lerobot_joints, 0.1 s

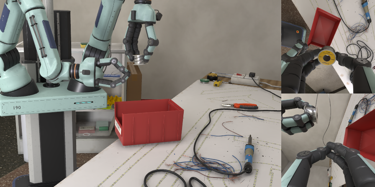R joints -44 45 -23 121 -24 -83 -146, 557 228 238, 35 94 -1, 12 -6 -99, 0, tips 0 -3 174, 15 4 176, -15 6 177. L joints -22 30 -23 63 -37 100 172, 665 249 325, 11 -5 -99, 93 36 9, 33, tips 0 27 176, 15 -28 177, -15 -29 178. Torso joints 471. Camera 1752 -155 520, -90 34 -28, 34 94 3
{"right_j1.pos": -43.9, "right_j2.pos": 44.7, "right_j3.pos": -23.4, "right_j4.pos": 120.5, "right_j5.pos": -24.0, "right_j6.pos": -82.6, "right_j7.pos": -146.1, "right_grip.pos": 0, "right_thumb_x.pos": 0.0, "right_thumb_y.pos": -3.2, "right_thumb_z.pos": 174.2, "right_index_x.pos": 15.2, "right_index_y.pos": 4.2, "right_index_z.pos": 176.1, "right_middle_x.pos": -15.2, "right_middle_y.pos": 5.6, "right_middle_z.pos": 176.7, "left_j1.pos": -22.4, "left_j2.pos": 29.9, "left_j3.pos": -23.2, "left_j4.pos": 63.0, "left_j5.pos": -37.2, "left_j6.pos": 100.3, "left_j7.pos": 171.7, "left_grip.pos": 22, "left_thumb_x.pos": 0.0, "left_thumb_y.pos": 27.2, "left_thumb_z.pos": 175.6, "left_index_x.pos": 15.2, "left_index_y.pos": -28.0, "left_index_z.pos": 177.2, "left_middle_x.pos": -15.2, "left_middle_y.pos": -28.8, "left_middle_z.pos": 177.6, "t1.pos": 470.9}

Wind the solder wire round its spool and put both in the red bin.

{"right_j1.pos": -41.9, "right_j2.pos": 43.7, "right_j3.pos": -25.7, "right_j4.pos": 120.4, "right_j5.pos": -30.2, "right_j6.pos": -85.1, "right_j7.pos": -145.7, "right_grip.pos": 0, "right_thumb_x.pos": 0.0, "right_thumb_y.pos": 12.1, "right_thumb_z.pos": 165.9, "right_index_x.pos": 15.2, "right_index_y.pos": -7.5, "right_index_z.pos": 170.7, "right_middle_x.pos": -15.2, "right_middle_y.pos": -7.5, "right_middle_z.pos": 170.7, "left_j1.pos": -29.5, "left_j2.pos": 28.8, "left_j3.pos": -33.5, "left_j4.pos": 67.8, "left_j5.pos": -28.0, "left_j6.pos": 92.5, "left_j7.pos": 172.2, "left_grip.pos": 12, "left_thumb_x.pos": 0.0, "left_thumb_y.pos": 19.2, "left_thumb_z.pos": 173.3, "left_index_x.pos": 15.2, "left_index_y.pos": -20.9, "left_index_z.pos": 175.7, "left_middle_x.pos": -15.2, "left_middle_y.pos": -21.0, "left_middle_z.pos": 175.5, "t1.pos": 471.0}
